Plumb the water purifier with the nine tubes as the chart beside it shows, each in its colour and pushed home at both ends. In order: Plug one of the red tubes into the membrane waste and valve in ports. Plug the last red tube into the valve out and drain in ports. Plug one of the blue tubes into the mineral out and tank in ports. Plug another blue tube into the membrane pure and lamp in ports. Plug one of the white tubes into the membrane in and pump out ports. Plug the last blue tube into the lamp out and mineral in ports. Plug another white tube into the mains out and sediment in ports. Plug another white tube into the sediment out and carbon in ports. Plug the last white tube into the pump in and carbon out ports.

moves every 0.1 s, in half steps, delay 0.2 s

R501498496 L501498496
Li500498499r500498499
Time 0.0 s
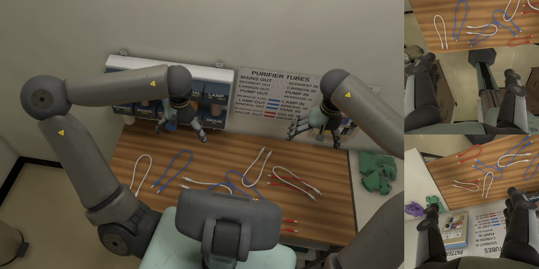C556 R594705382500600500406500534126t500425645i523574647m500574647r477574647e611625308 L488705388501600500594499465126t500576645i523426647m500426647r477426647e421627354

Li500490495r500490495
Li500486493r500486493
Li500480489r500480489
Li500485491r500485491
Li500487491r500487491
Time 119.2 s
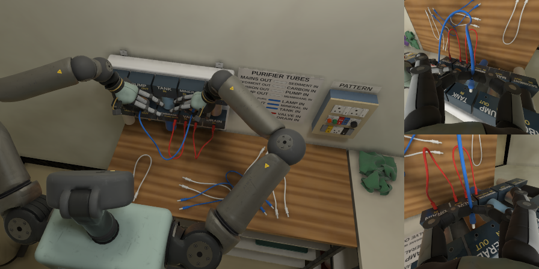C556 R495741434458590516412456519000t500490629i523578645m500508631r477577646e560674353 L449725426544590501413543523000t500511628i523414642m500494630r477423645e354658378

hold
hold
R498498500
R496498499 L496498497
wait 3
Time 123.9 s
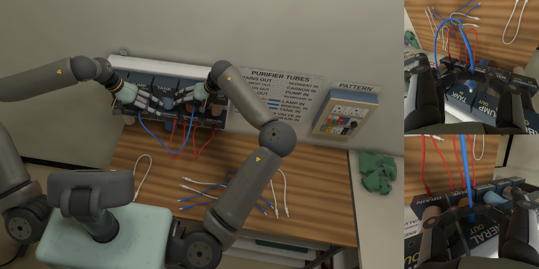C556 R497738442459590516410457508000t500490630i523578645m500507632r477577646e554671357 L449725426544590502413543523000t500511628i523414642m500494630r477423645e354658378

R499496496
hold
hold
hold
R499498496
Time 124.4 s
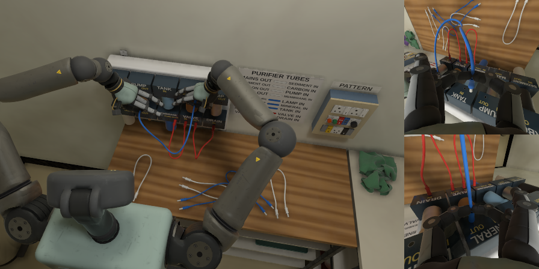C556 R497738442459590516410457508000t500490630i523578645m500507632r477577646e553671357 L449725426544590502413543523000t500511628i523414642m500494630r477423645e354658377

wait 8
Rt500519485i500502499m500471474r500503498
Rt500510492i500512494m500483486r500513493
Rt500498498i500518489m500500496r500519490
Rt500494500i500515490m500507499r500518489
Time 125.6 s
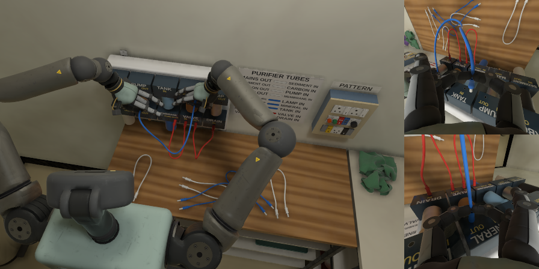C556 R497738442459590516410457508000t500490630i523579645m500507632r477578645e553672357 L449725426544590502413543523000t500511628i523414642m500494630r477423645e354658378

Rt500494499i500508494m500508499r500513491
R500498498500500500500t500494500i500507495r500509493
Rt500497500m500503500
Rt500499500i500504496
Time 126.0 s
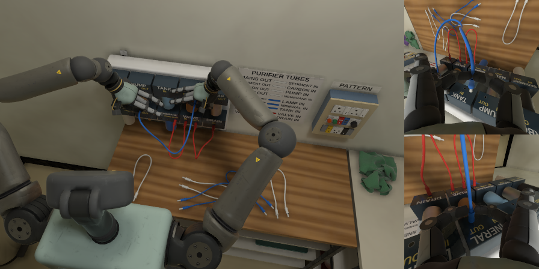C556 R497738442459590516410457508011t500485629i523594636m500513630r477599632e553672357 L449725426544590502413543523000t500511628i523414642m500494630r477423645e354658378

R504486491t500498500i500505495m500502500
R511464478
R520438465
R529420459
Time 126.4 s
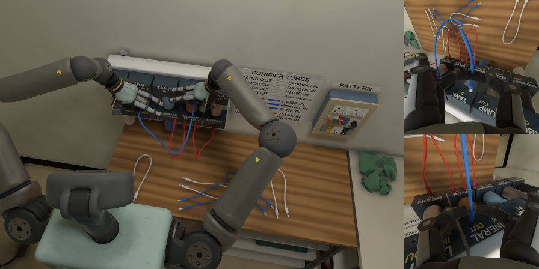C556 R498736441459590516410457508015t500483628i523600631m500516630r477602630e554671357 L449725426544590501413543523000t500511628i523414642m500494630r477423645e354658378

R537436449 L502500488
R542476435500500498500 L507508477
R541522429498502498500e554514446 L514518464498498500500
R537556432498504498500e555528450 L524526454498496500500
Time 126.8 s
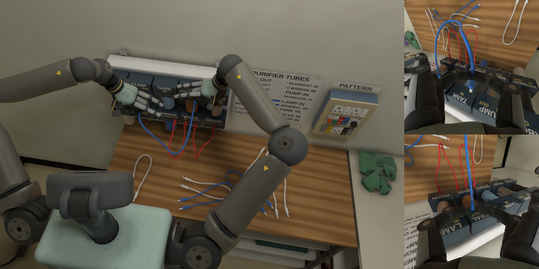C556 R505722432459590516410457508017t500482628i523602629m500517630r477602630e558665348 L449725425544590502413543523000t500511628i523414642m500494630r477423645e354658378

R532572437500504498500 L531530461498494500500
R529576439500502498500 L537536479498494500500
R529578439499502496500 L540534506498496500500
R529578439499504496500 L536526532498498498500
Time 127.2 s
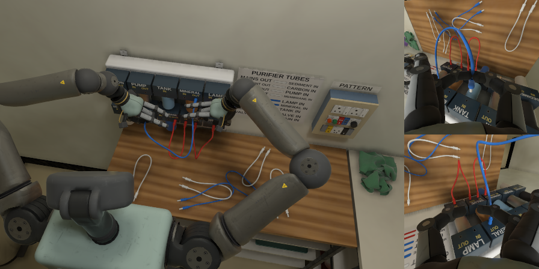C556 R513735417461590518410459510017t500482628i523602629m500517630r477602630e571671336 L455732417544590502412543519000t500511628i523414642m500494630r477423645e354660379

R530578437 L529520549498498498500
R530574437500502498500e535546450 L521516554498498500500e545508522
R530574437500504498500e529542449 L516510559
R527574438501504496500e526548452 L514504560
